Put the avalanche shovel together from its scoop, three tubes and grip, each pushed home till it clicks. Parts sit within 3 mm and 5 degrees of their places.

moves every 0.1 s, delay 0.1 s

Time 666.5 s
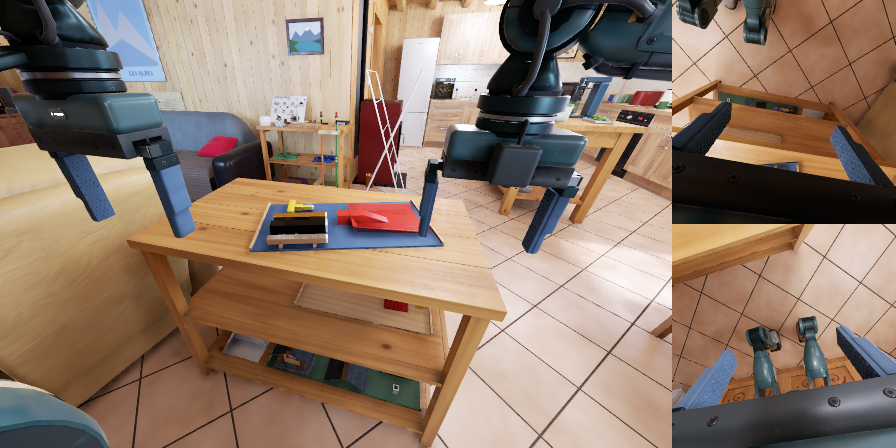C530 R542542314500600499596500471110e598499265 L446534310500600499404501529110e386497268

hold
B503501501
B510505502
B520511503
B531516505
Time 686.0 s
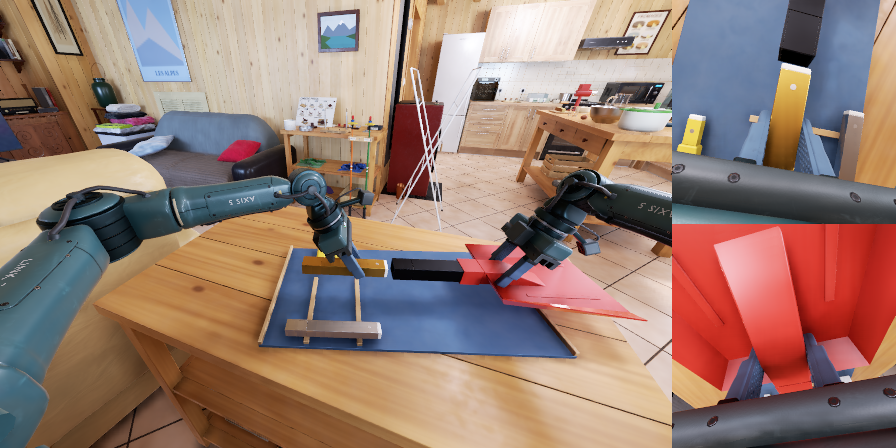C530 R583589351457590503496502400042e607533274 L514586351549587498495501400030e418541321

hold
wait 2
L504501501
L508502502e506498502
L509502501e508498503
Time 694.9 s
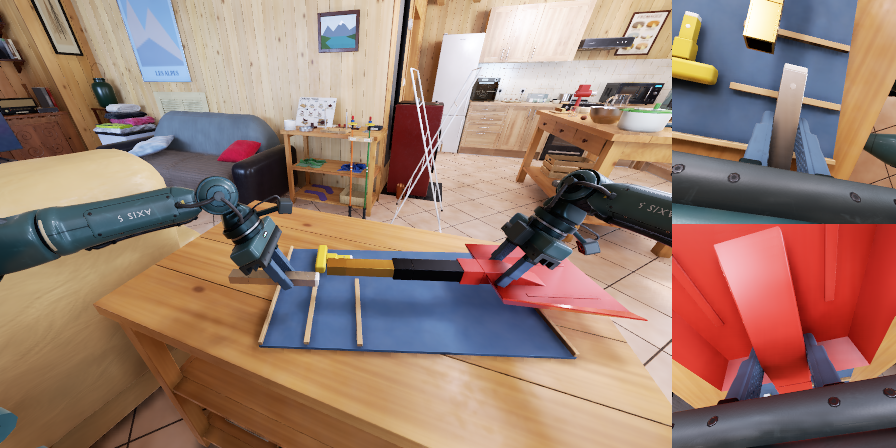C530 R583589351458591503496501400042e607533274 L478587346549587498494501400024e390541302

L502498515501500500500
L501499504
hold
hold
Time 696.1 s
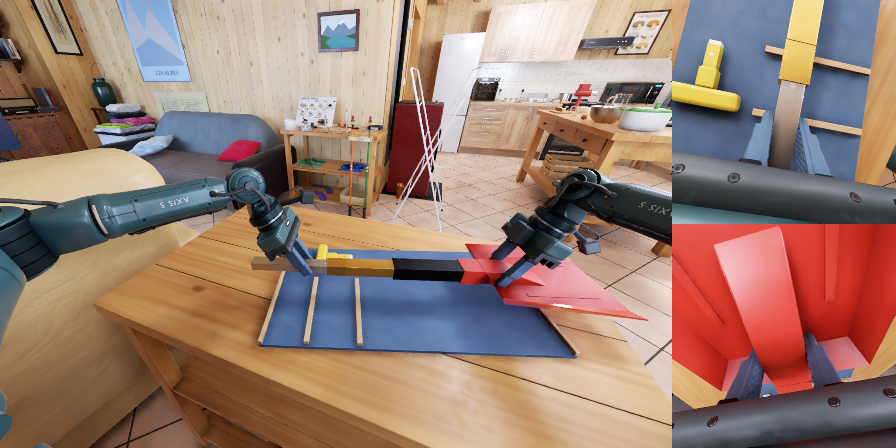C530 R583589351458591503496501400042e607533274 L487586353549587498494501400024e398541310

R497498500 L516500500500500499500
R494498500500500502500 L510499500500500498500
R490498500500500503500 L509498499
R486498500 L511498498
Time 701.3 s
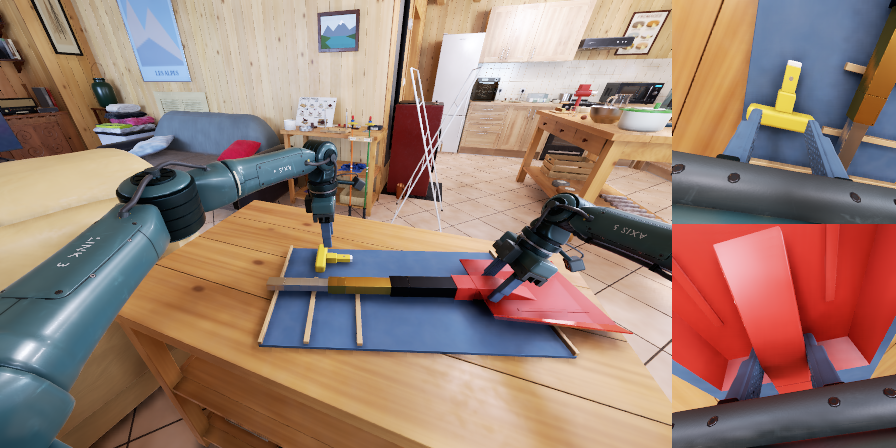C530 R584601351459591502496500400042e605539276 L497589382509600499496500400048e442535326

L502526500500500500500
L502519500
L502514500
L501507500
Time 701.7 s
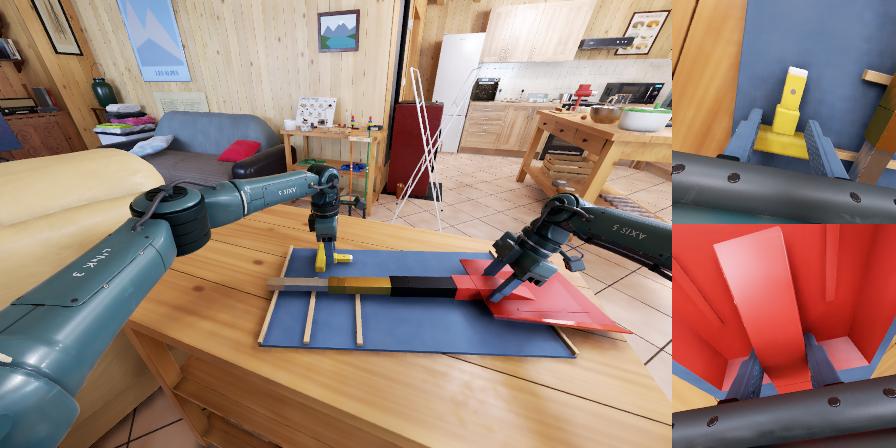C530 R584601351459591502496500400042e605539276 L498601382509600500496500400048e442541327

hold
L501500500
L500500500500500500460
L500500500500500500460
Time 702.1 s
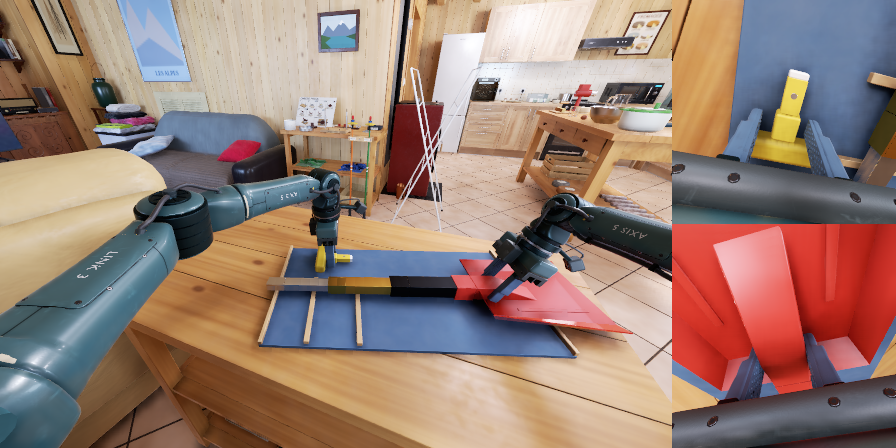C530 R584601351459591502496500400042e605539276 L499603382509600500496500400048e443542327

L500500500500500500460
L500500500500500500466
hold
hold
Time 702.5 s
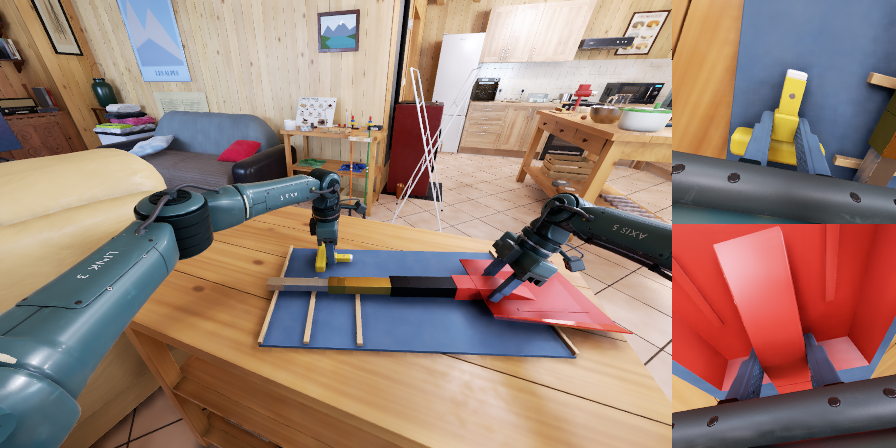C530 R584601351459591502496500400042e605539276 L499603382509600500496500400024e443542327

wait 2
L497488500
L492476499e491485499
L481469495e476481496
L470472489
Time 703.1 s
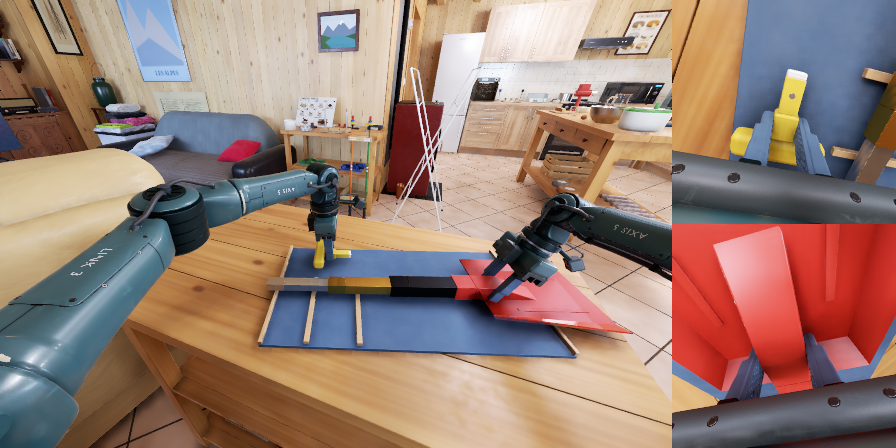C530 R584601351459591502496500400042e605539276 L497598382509600500496500400024e441539326

L461482483499501499500
L456494479
L454501477
L453502476
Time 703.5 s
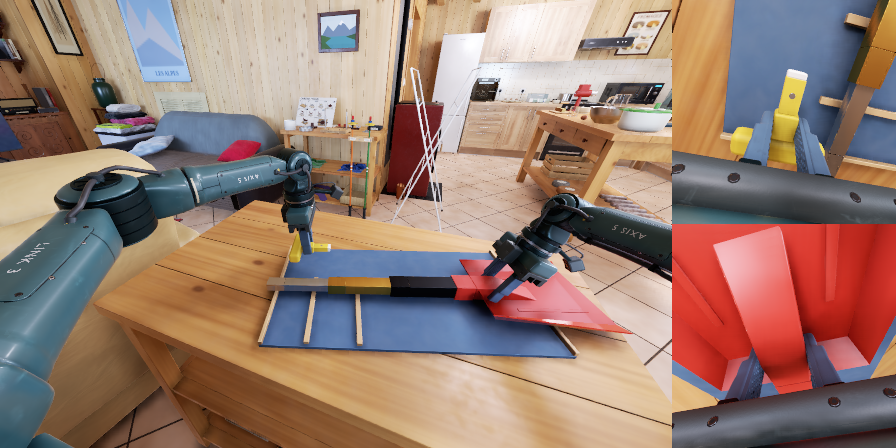C530 R584601351459591502496500400042e605539276 L481591375510600500495500400024e422535323

L453502476
L453502477499501500500
L454502477
L455503477
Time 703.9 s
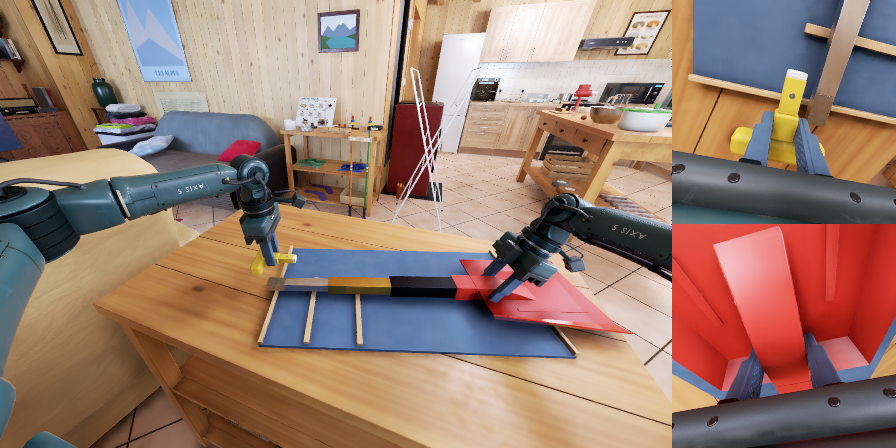C530 R584601351459591502496500400042e605539276 L461591365510599500494500400024e402536312

L464512480
L475521485
L488524492
L498520497500501500500
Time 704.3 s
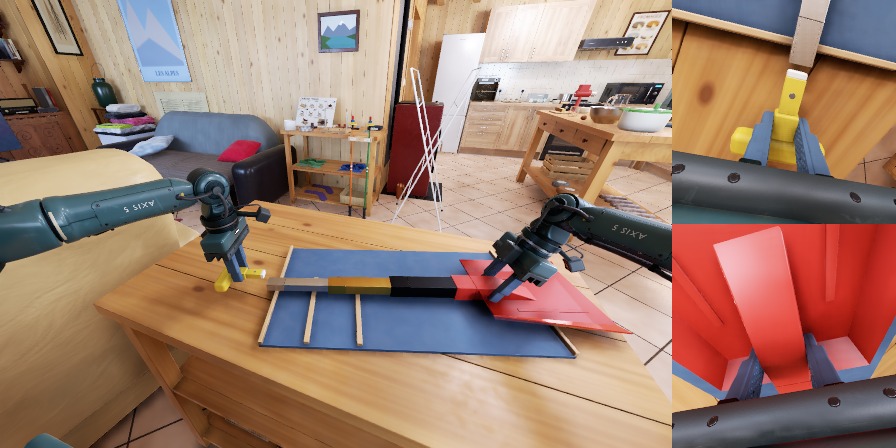C530 R584601351459591502496500400042e605539276 L446596357510599499494500400024e389539302

L502512499
hold
hold
hold
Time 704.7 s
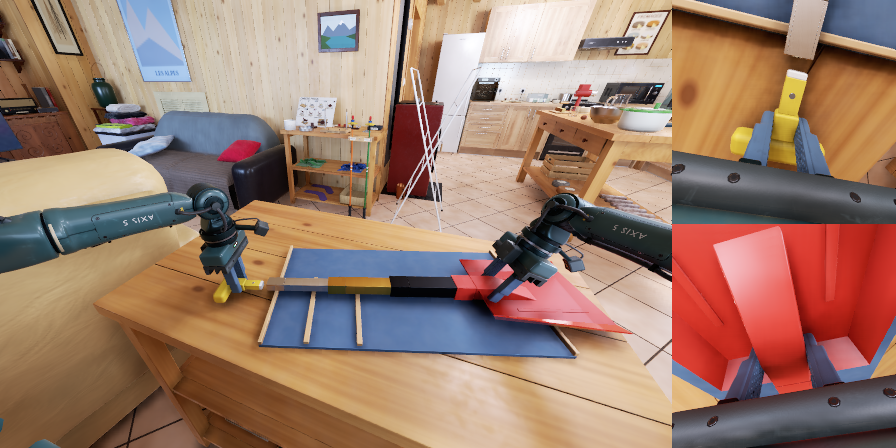C530 R584601351459591502496500400042e605539276 L445602356510599499493500400024e389541301

L504499502501499500500
L508498503
L510498501e505496505
L510499500e504496504
L513500500e506498506
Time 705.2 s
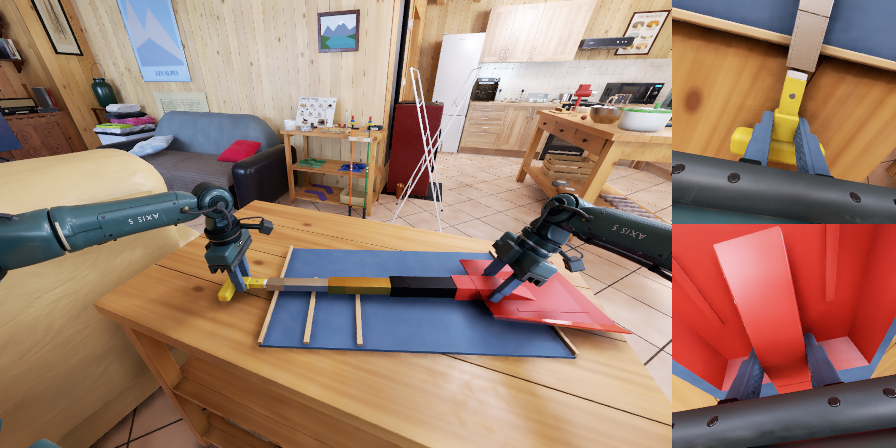C530 R583601351459591502496500400042e605539276 L448601357510599500494501400024e390540302

L517499500500500499500e507500507
L519499500e508499508
L521499499e510498509
R497500501 L517499499
